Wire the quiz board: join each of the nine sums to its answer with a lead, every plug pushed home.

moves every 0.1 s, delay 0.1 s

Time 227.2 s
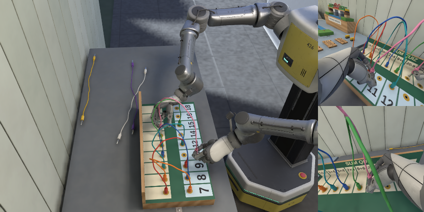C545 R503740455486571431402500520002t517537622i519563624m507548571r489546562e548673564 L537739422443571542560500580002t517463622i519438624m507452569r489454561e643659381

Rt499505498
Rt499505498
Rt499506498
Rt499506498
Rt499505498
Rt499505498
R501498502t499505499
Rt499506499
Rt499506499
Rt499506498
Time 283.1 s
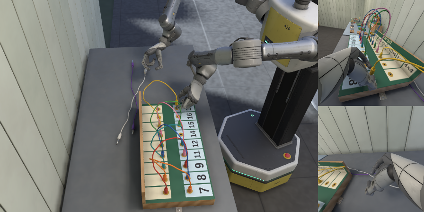C545 R494736548502570429400500498011t516531622i518570624m506547580r489543571e546652650 L522748497428569496497503600013t516470622i518429624m507453577r489456569e585656471

L501499498501517499500
L501499498501517499500m499500501
L501499498501518500500
L501499498501518500500
L501499498501517499500e510490485
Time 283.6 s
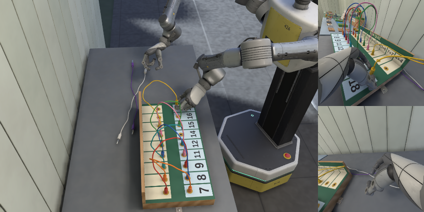C545 R494736548502570429400500498011t516531622i518570624m506547580r489543571e546652650 L522748498432570520530501595012t516469622i518429624m506453580r489456571e590651461

L501499498501515499500
hold
L502499499500502500500
hold
hold
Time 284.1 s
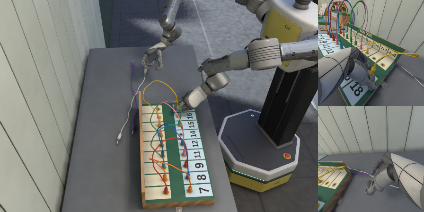C545 R494736548502570429400500498011t516531622i518570624m506547580r489543571e546652650 L522748498437571532545500589012t516469622i518429624m506453580r489456571e593648457

Lt500498500i500503500
Lt501496500i501505500
Lt501496500
Lt501496500i501505500
Lt501496500i500505500
Lt501496500i500505500
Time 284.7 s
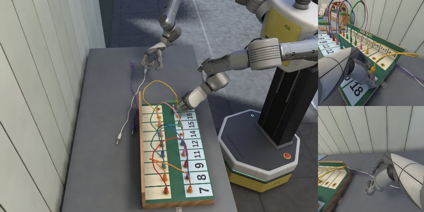C545 R494736548502570429400500498011t516531622i518570624m506547580r489543571e546652650 L522748498437571532545500589003t517464622i519435624m506453580r489456571e593648457

Lt501496500i500505500
Lt501490496i502511494m500500499
Lt503476489i505524484m500500497r500500497
Lt505464479i508533472m501500496
Lt505463478r500500497
